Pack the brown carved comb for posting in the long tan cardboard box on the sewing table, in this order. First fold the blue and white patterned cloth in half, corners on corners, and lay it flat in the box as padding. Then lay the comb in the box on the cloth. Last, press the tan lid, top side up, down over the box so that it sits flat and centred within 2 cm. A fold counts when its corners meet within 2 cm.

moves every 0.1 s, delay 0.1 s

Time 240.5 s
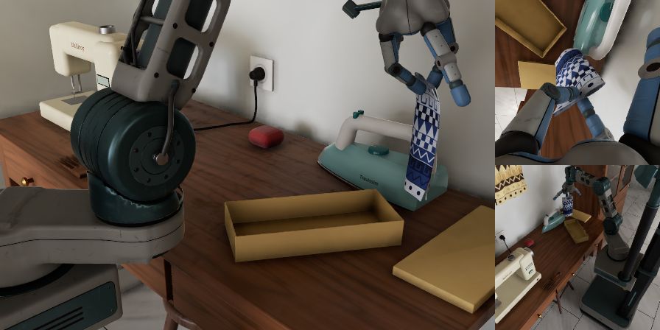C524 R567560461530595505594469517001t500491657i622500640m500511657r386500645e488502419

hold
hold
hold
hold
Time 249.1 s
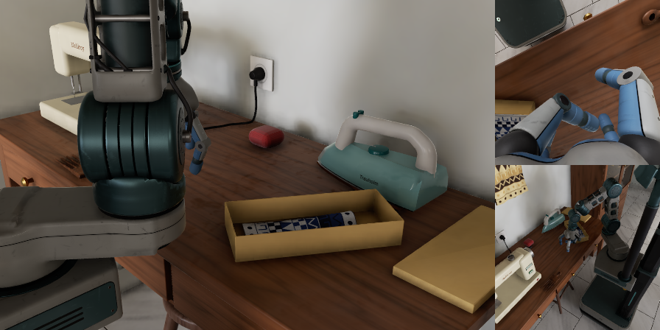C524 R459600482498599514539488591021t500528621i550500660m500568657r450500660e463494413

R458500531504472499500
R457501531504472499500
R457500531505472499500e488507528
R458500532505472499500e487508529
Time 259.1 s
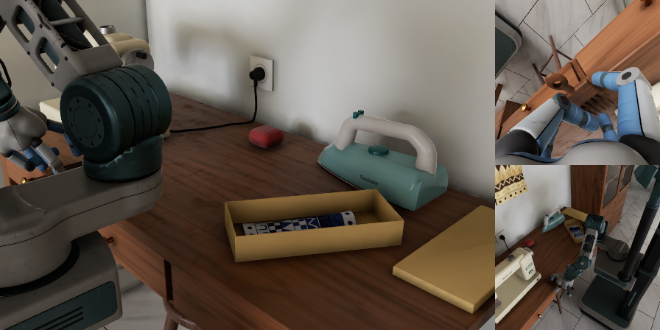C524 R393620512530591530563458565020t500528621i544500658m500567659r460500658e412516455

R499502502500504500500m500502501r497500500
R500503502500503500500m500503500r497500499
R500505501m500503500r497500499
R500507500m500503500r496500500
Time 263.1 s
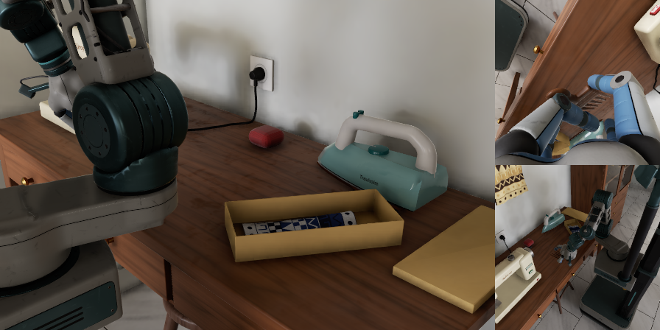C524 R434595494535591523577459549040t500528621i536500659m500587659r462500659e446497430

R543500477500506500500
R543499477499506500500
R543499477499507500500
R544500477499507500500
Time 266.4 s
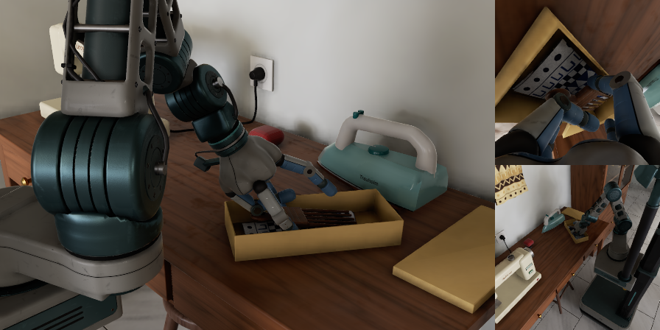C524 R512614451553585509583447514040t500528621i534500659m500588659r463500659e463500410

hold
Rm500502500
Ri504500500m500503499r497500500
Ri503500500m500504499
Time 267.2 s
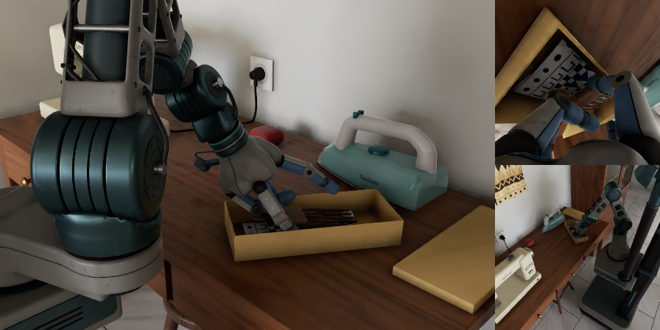C524 R512614451552585509583447514046t500528621i534500658m500594658r463500658e463500410

hold
hold
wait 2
R499504500499500503500r496500502
R500503500498500507500i509500502
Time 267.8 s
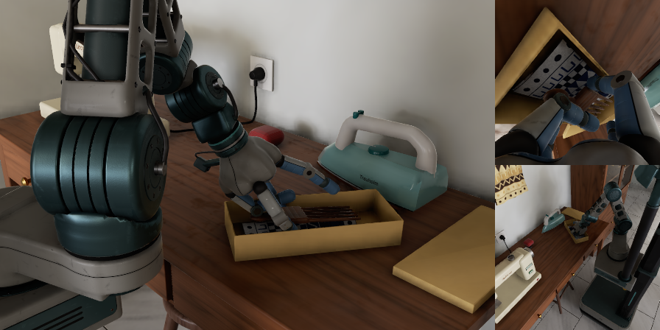C524 R512615451552585509584447514046t500528621i534500657m500594658r464500658e463500410

R501502500498500510500r495500502
R501501500498499510500r492500502
R501499500499499508500i509500502r491500502
R502498500499500505500
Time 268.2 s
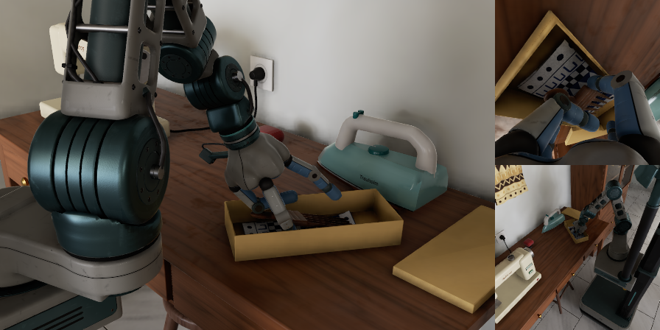C524 R512615451540591507590459516046t500528621i535500658m500594658r464500659e466500407

R501496500
R500495500500500501500
R500494500i504500501r498500499
R501492500i501500501
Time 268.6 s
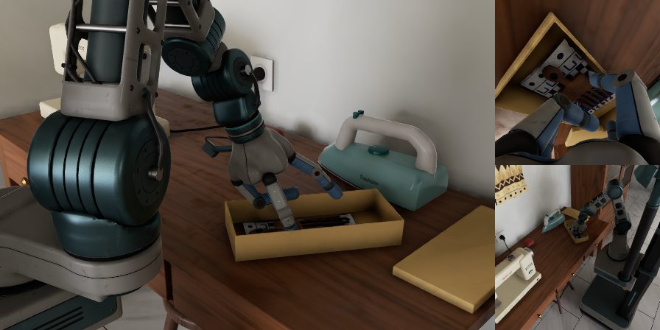C524 R512613451537593507591462516046t500528621i541500659m500594658r457500660e467499405

R500488500i499500500
R500482500499500502500i499500499r501500499
R501474500499500506500i501500499
R502468501498500509500i501500499r500500499
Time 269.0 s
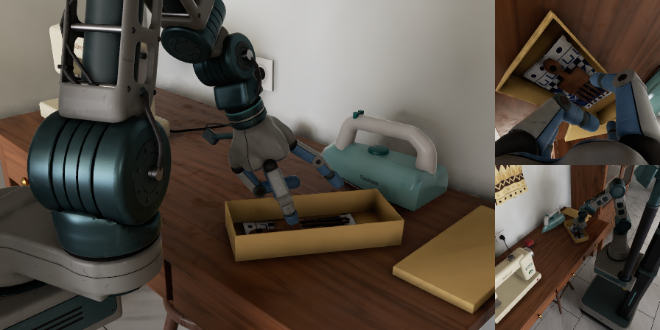C524 R512606451535594506592465516046t500528621i540500659m500594658r459500658e466497402

R502471500498500508500i501500499
R501478501498500507500i500500499
R501488501
R501496500
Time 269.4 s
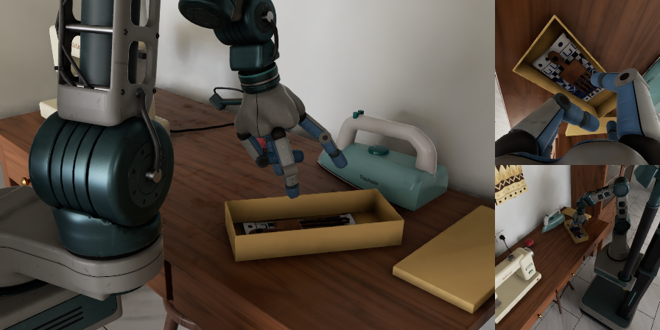C524 R512595451524597504595475517046t500528621i541500658m500594658r460500658e466495395

hold
hold
Rt500491512i505500500m500503498r503500501
Rr506500500
Rt500491512i505500500m500503498r509500498
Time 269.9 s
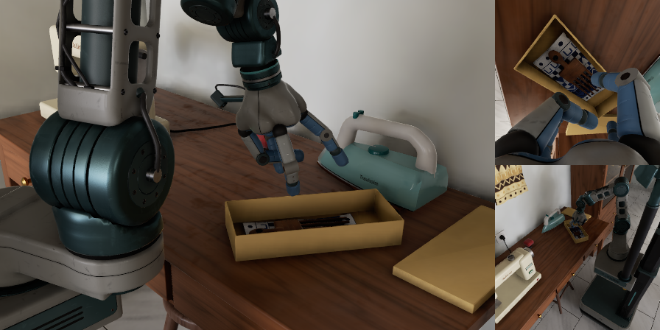C524 R512595451524597504595476517052t500524627i543500658m500595657r461500658e466495395

Rt500491509i505500500m500503498r509500498
Rt500489511i505500500m500501499r509500498
Rt500489510i505500499r508500497
Rt500488510m500499500r508500497
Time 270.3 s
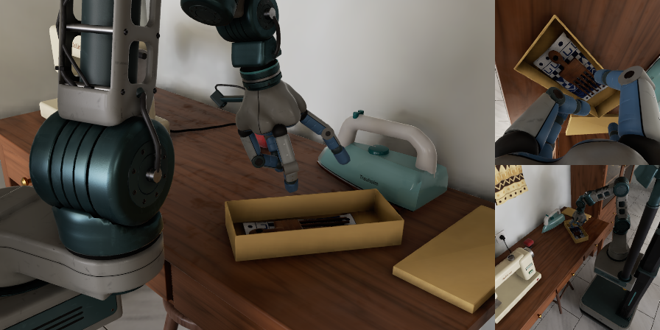C524 R512595451524597504595476517067t500512641i549500658m500597655r471500656e466495395

Rt500487509m500498500r508500496
Rt500487509r508500496
Rt500486508m500497500r508500496
Rt500486507m500497501r508500496
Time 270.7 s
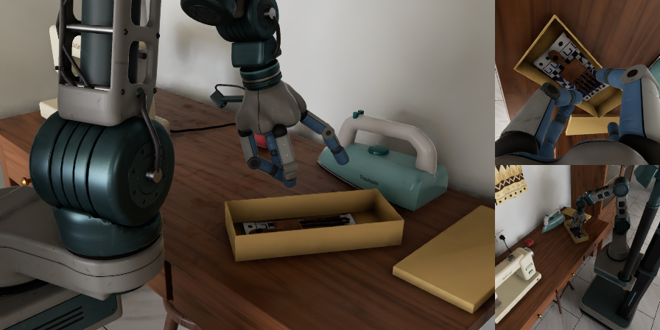C524 R512595451524597504595476517081t500496653i552500657m500595655r480500652e466495395

Rt500487506m500496501r508500496
R501500500501501500500t500488504m500495501r508500495
R507501497502503500500t500489503r507500495
R516502494504506501500t500490502m500496501r507500495
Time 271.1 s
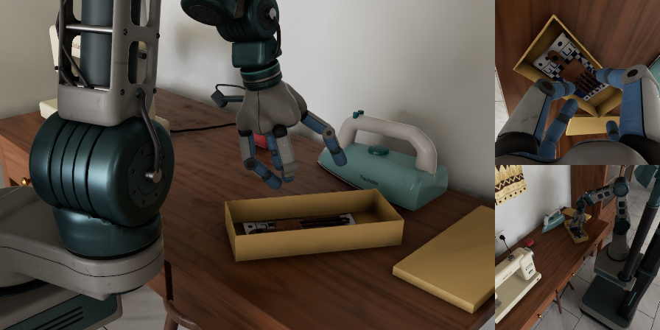C524 R513595451524597505596475516092t500479660i552500657m500590656r490500647e466495395

R526503491507510501500t500490502m500496501r507500495
R534504488510513501500t500490502m500496501r507500495
R539504486511514500500t500490501r507500494
R540505485511515500500t500490500m500497500r506500494
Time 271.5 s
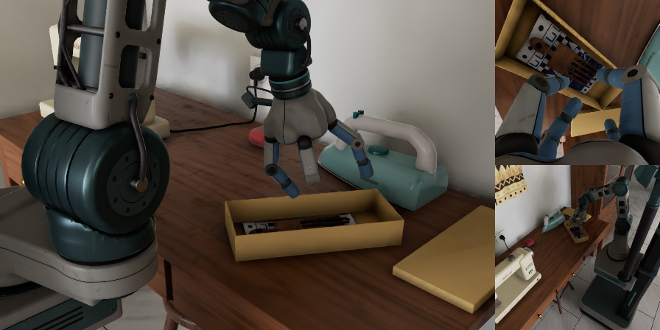C524 R525597447524596512597476498101t500467663i552500657m500586657r498500641e468496393

R541504486512515500500t500491500r506500494
R540504486512515501500t500489500m500497500r506500494
R540505485511516501500t500489500m500497500r506500494
R541505486511516500500t500489500m500497500r506500494e519511492
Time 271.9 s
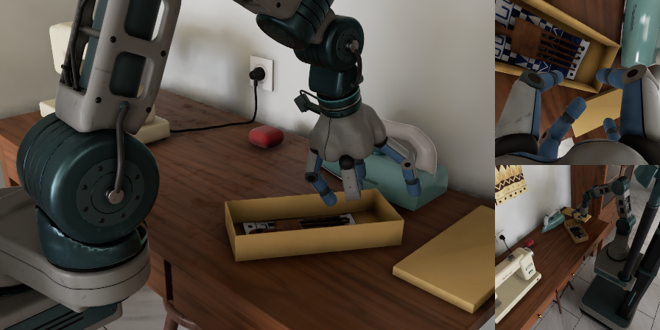C524 R545599440527594522593481468111t500452663i552500657m500582657r506500633e477499391

R541505486512515500500t500489499m500497500r505500494
R540504485512515500500t500489499r505500494
R540504486511515500500t500490498r505500493
R539505486511515500500t500489498m500499500r505500493
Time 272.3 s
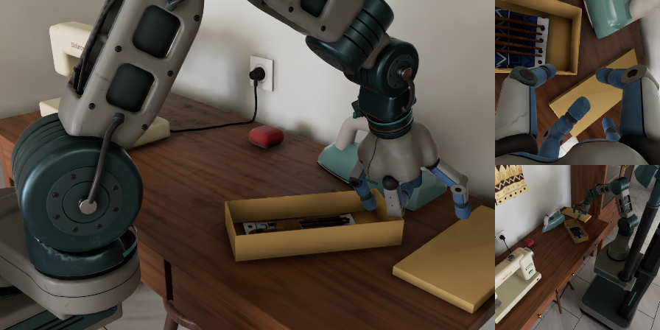C524 R560601435532590530584487448121t500440662i552500657m500580657r511500627e484503388

R538505486511515500500t500489498r505500493
R536504487510514500500t500489497r504500493
R528503491508511500500t500490497r504500493
R519502494506507500500r504500493
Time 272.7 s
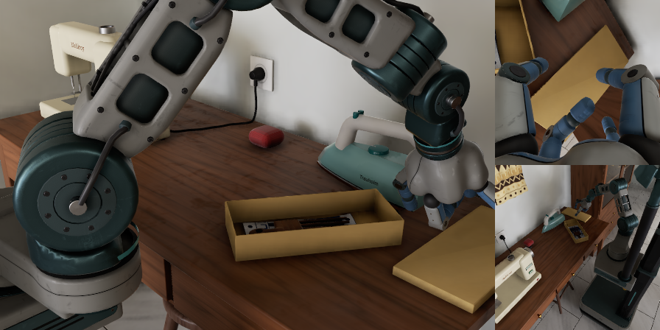C524 R576602429538585536571497430134t500426659i552500657m500579657r517500618e494508385

R509501497r504500493
R503500499501501499500t500499500r503500493
R500500500r503500493
Rr503500493
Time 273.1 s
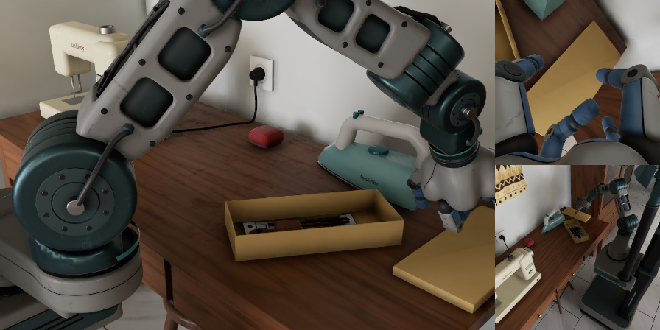C524 R580603428540584537568500427139t500421657i552500657m500579657r521500609e497510384

R500501501r503500493
R504506505r502500494
R509512509r501500495
R513517513r500500496
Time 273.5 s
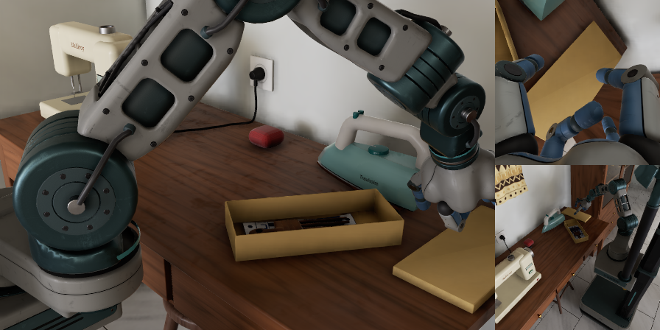C524 R581605429540584537568500427139t500421657i552500657m500579657r524500603e498511385

R514520515
R512521513r500500497
R510519510500500500500r500500498
R505516505r500500499
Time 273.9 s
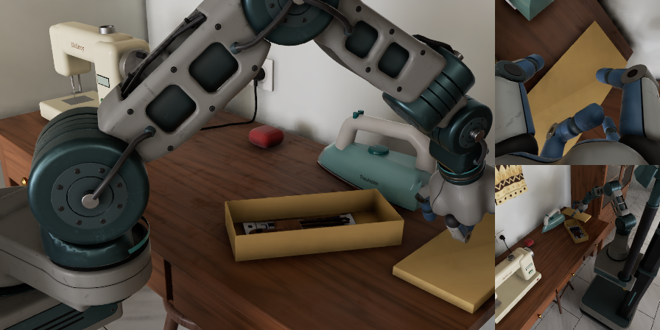C524 R587613435540584537568500427138t500421657i552500657m500579657r524500599e505517390

R501513503
R500512500
R500510499e503508499
R500506500
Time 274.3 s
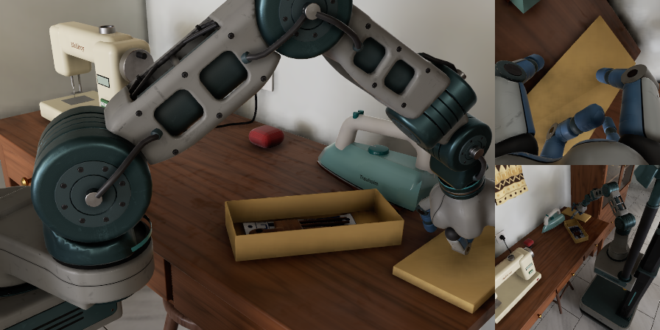C524 R588619436540584537568500427138t500421657i552500657m500579657r524500598e508520392

R500502500
R500500500
hold
hold
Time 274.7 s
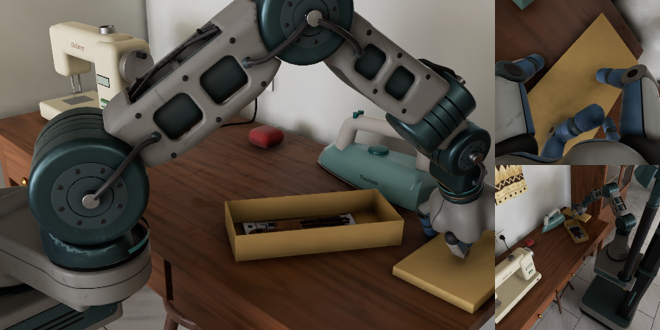C524 R588620436540584537568500427138t500421657i552500657m500579657r524500598e508522391

hold
Rt500512501m500491501
hold
Rt500511500m500492501
Rt500509500m500491501
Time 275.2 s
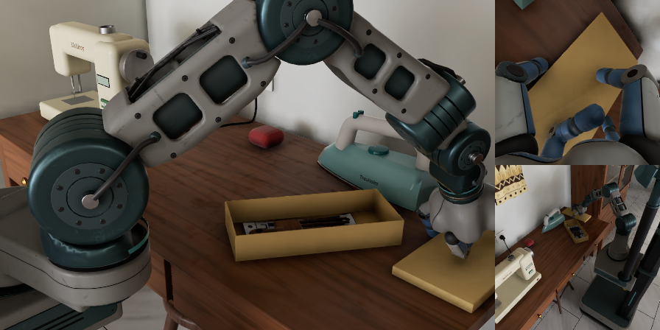C524 R588620436540584537568500427125t500430658i552500657m500574658r524500598e508522391

Rt500511500
Rt500514500
Rt500515500
Rt500515499
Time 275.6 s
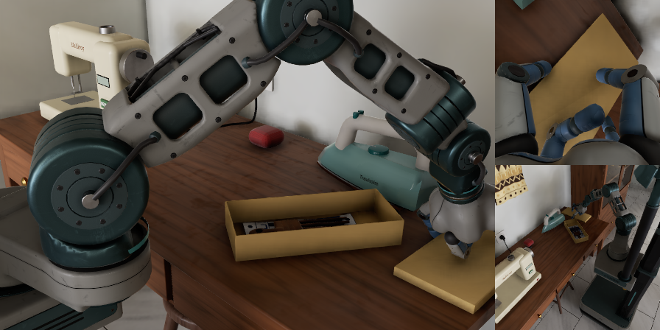C524 R588620436540584537568500427122t500435658i552500657m500576658r524500598e508522391

Rt500515499
hold
hold
hold
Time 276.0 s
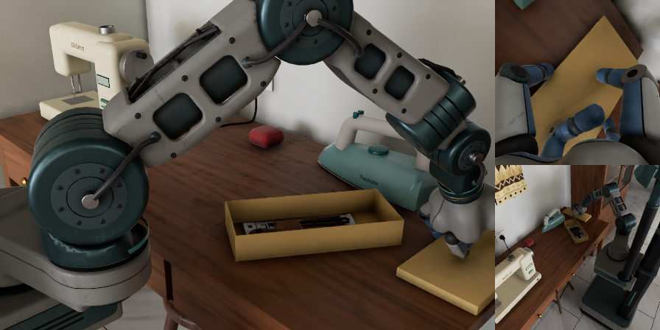C524 R588620436540584537568500427122t500439658i552500657m500580657r524500598e508522391

R500494500
R500487500
R500478500
R499472500
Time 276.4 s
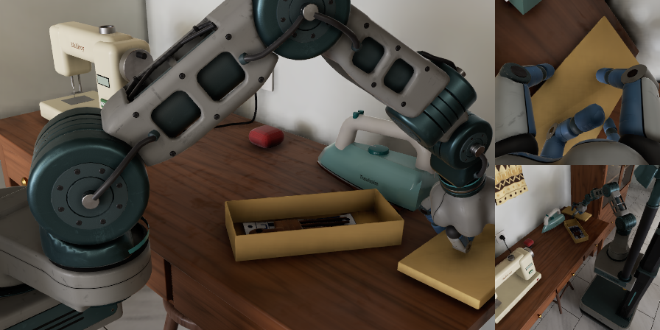C524 R588616436540584537568500427122t500439658i552500657m500580657r524500598e507520391

R496466502500501500500
R490465504499502500500
R477474508499506500500
R463486513498510500500
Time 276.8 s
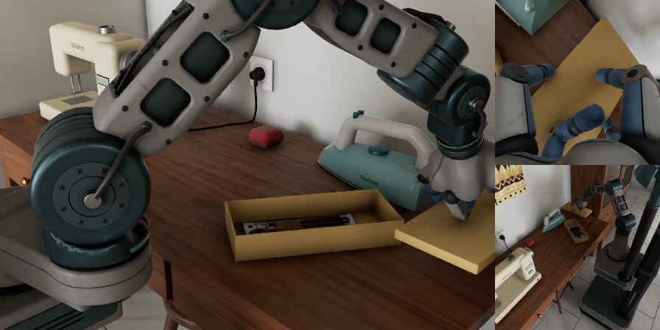C524 R585602437541584536566499425122t500440658i552500657m500580657r524500598e501513390

R455494515498512500500
R452498516498513500500
R452501516498513500500e468487511
R452501517498513500500
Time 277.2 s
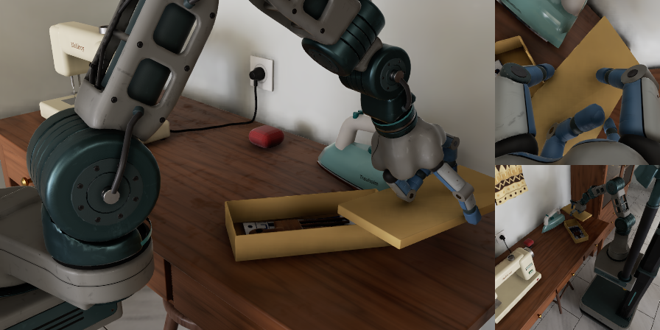C524 R565600443547584526552498414122t500440658i552500657m500580657r524500598e487503395

R451501516498514501500
R452501517497513501500
R452501517497513500500
R453502516498512500500
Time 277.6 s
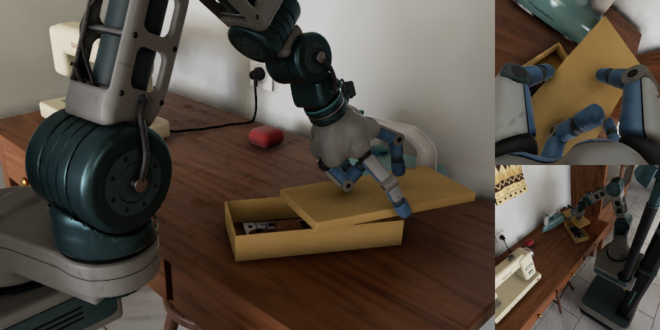C524 R542600451551585513531496405122t500440658i552500657m500580657r524500598e473498402

R456504515498511500500
R461506514498509500500
R469507511498506500500
R478506508498504501500
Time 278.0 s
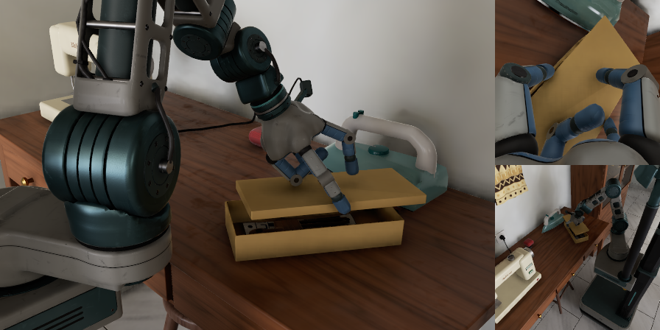C524 R527602456553585505519494402122t500440658i552500657m500580657r524500598e469498407

R489504504499502501500
hold
hold
R500500500
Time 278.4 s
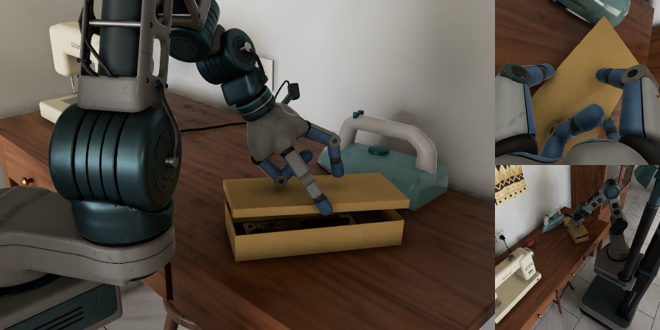C524 R523603457552585503517493402122t500440658i552500657m500580657r524500598e467498411

R500501500
R500505499
R500509499
R499510499
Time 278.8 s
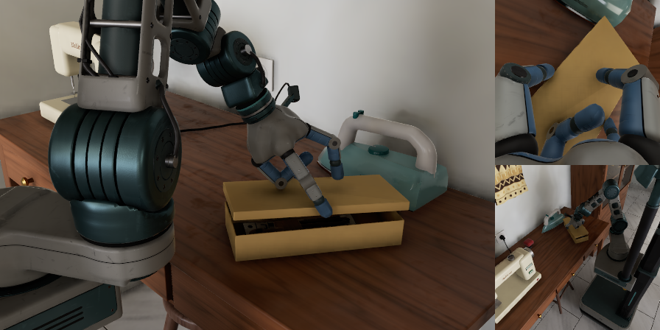C524 R523605457552585503517493402122t500440658i552500657m500580657r524500598e468498412

R498509498
R498506496
R497502495
R496500494
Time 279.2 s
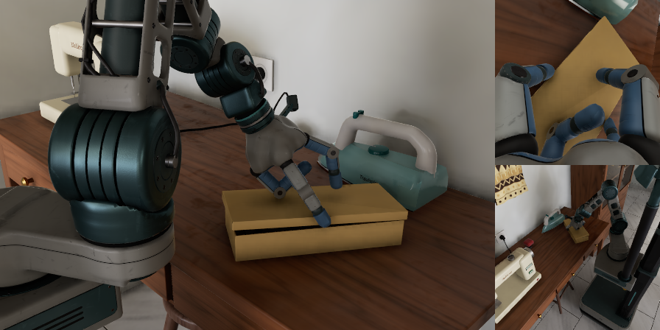C524 R522608456552585503517493402122t500440658i552500657m500580657r524500598e468499413

R496501495501500500500
R498503497503500500500
R499506498504500499500
R499507499504500499500
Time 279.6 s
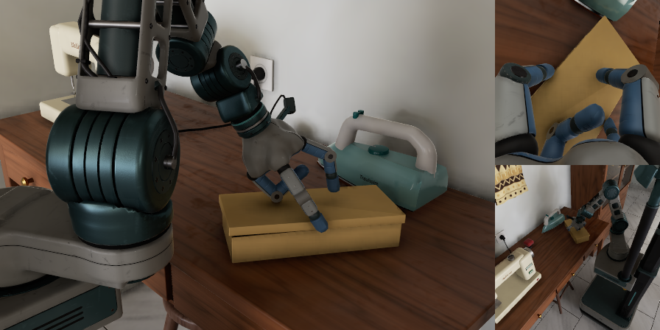C524 R521609454553585505517496402122t500440658i552500657m500580657r524500598e467499412

R499507499504500499500
R500506499
R500505500
R500505500
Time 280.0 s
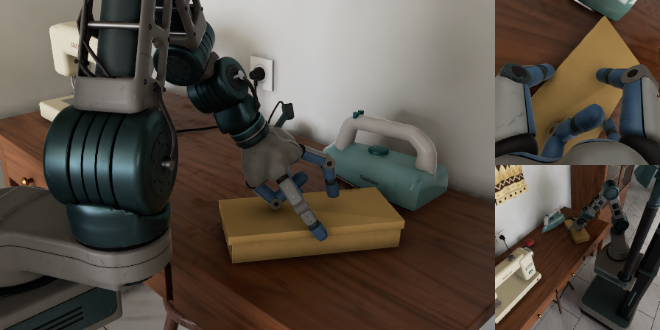C524 R521612454554584509517500401122t500440658i552500657m500581657r524500598e467499412

hold
hold
Rt500488500m500497502
Rt500484499
Rt500484499
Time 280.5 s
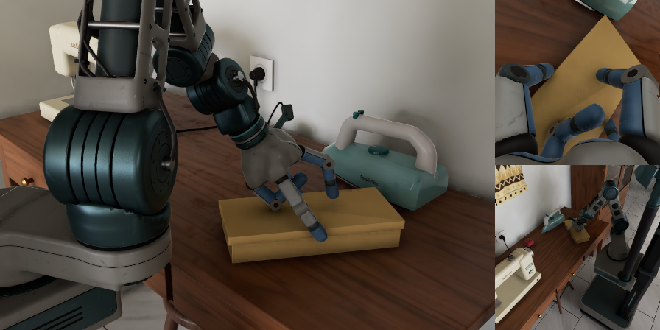C524 R521612454554584509517500401127t500435658i552500657m500581657r524500598e467500413

Rt500487499m500497502
Rt500494500
Rt500496501m500497502
Rt500499501r499500500
Rm500498502
Rm500500501
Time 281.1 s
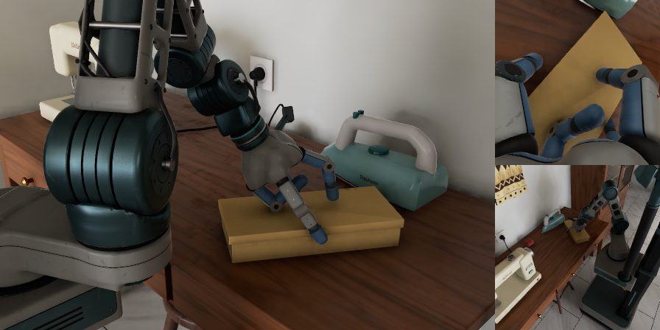C524 R521613454554584509517500401142t500419658i552500657m500580660r523500598e468500413

R500500500m500503500
Rm500507498r500500501
Rm500509497r501500501
R500499500m500507498
R500492500
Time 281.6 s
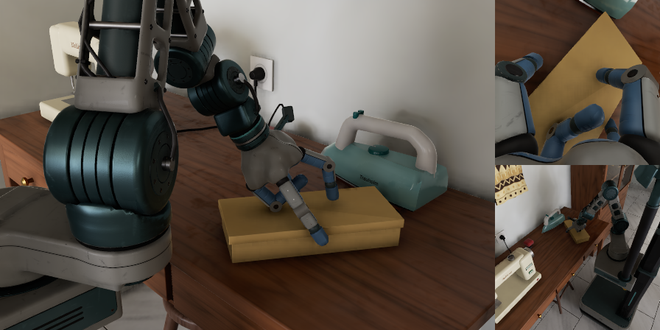C524 R521613454554584509517500401149t500419658i552500657m500587658r524500599e468500413

R500483500
R500476500m500500501
R500470499m500499501r500500499
R498463499m500500501
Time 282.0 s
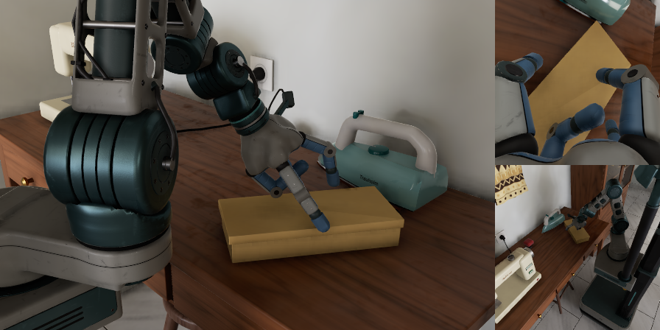C524 R521605454554584509517500401152t500419658i552500657m500590658r524500599e466498408

R497456499m500501500
R497455498m500502500
R497458498m500503500
R497467499m500503499
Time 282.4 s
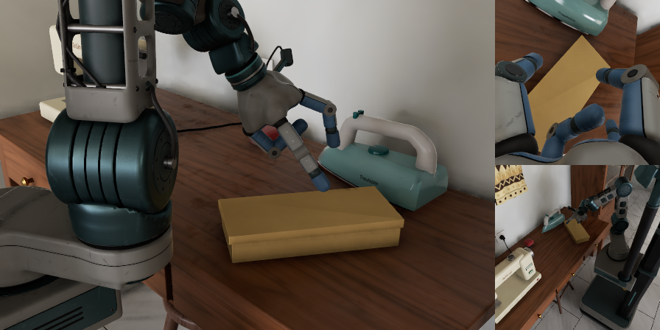C524 R520586453554584510517500401153t500419658i552500657m500591658r524500598e463494394

R498477500
R499489499
R500496500
hold
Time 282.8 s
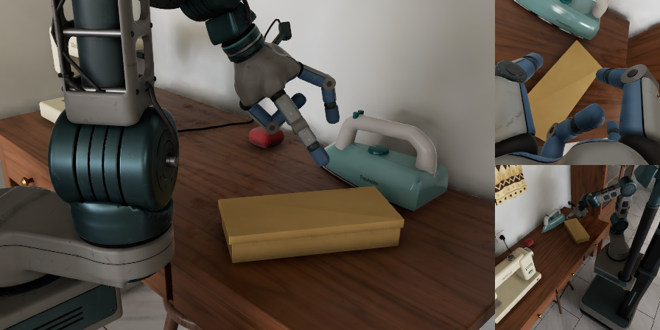C524 R519578452554584509517500401155t500419658i552500657m500593657r524500598e462494388

hold
hold
hold
hold
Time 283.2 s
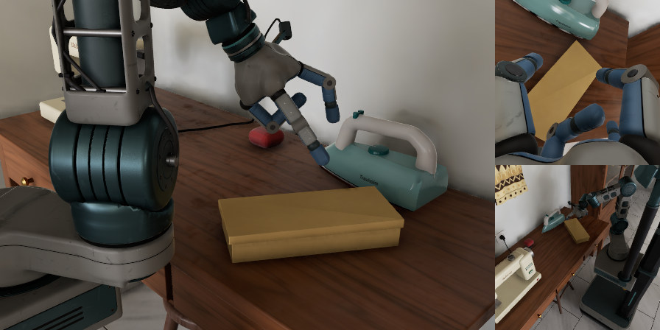C524 R519578453554584509517500401155t500419658i552500657m500593657r524500598e462494389

hold
hold
hold
hold
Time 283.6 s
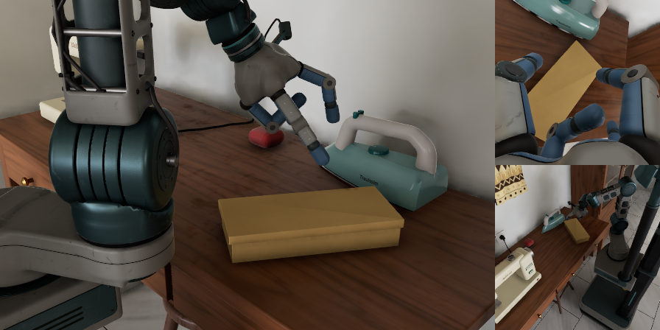C524 R519578453554584509517500401155t500419658i552500657m500593657r524500598e462494389

done
